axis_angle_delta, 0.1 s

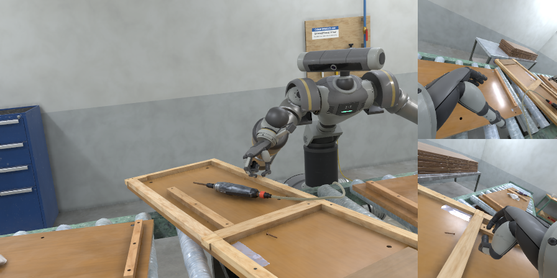R 760 -534 929, 36 -3 -93, 23 -97 12, 6, tips 14 26 91, 15 53 92, 5 37 63, -8 34 56, -18 32 50. L 610 156 999, -7 -88 -46, -99 1 13, 81, tips 13 10 103, 18 -89 104, 3 -89 105, -11 -90 102, -24 -88 86. Camera 1829 -849 1304, -96 16 -22, 18 98 -9

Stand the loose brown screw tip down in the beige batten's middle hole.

right position: 0.1 0.1 -0.5; rotation: 0.10 0.99 0.06 0.4; gripper: 0.7; thumb: 0.0 0.0 0.0; index: 0.0 0.0 0.0; middle: 0.0 0.1 0.0; ring: 0.0 0.0 0.0; little: 0.0 0.0 0.0
left position: 0.2 0.0 -0.4
